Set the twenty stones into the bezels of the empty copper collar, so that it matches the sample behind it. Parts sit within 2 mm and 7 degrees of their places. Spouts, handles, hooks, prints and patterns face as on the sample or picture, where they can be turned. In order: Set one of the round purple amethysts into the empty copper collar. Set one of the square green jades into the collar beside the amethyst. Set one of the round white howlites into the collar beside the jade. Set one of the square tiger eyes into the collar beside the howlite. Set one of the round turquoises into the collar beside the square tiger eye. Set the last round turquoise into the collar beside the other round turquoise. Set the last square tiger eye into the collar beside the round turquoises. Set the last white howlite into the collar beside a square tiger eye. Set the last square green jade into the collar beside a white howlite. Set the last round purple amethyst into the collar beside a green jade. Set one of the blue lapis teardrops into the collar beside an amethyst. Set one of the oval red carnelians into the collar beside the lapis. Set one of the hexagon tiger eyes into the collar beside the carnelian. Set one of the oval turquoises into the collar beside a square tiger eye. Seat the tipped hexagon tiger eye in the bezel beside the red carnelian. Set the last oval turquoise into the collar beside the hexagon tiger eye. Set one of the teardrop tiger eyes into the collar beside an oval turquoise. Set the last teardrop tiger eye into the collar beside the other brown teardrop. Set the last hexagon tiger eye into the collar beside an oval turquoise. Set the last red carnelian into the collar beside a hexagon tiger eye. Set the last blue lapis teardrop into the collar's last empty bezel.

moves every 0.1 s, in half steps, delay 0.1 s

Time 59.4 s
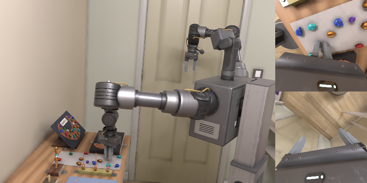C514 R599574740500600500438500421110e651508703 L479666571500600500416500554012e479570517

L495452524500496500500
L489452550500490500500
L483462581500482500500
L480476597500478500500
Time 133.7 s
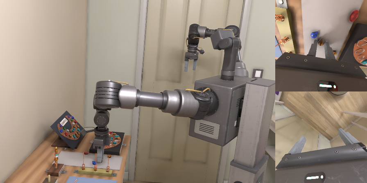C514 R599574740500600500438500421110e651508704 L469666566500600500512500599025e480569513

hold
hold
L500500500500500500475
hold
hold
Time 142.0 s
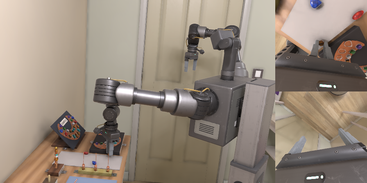C514 R599574740500600500438500421110e651508703 L479662581500600500450500587017e478568525

L497464598500532500500
L496482605500534500500
L497500581500526500500
L499508548500516500500
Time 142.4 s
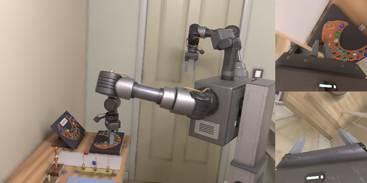C514 R599575740500600500438500421110e651508703 L478656600500600500470500595017e478564541

L499512520
L500512504502502501500
L500510500
hold
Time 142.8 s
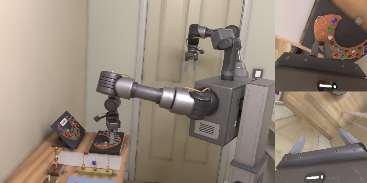C514 R599574740500600500438500421110e651508703 L478658604500600500474500597017e478565548

hold
hold
hold
L498502499
L498506499500502500500
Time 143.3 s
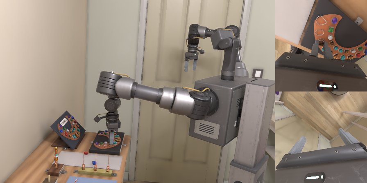C514 R599574740500600500438500421110e651508703 L478659604500600500474500597017e478566548

L500510500
L500510500
L501510498
L501508498
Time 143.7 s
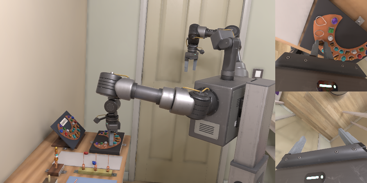C514 R599574740500600500438500421110e651508703 L478660604500600500475500597017e478567548

L500508500
Le501492503
hold
hold
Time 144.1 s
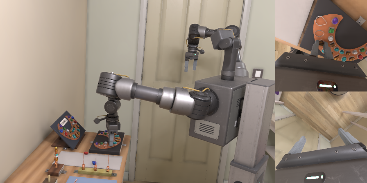C514 R600574740500600500438500421110e651508703 L478661604500600500475500597017e478567548

hold
L500504500500500500510
L500504500500500500504
L500502500
L500496500
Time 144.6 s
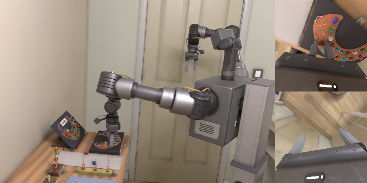C514 R599574740500600500438500421110e651508703 L478661604500600500475500597027e478566549

L500486500
L500474500
L490464493500502500503
L471462482500504500500
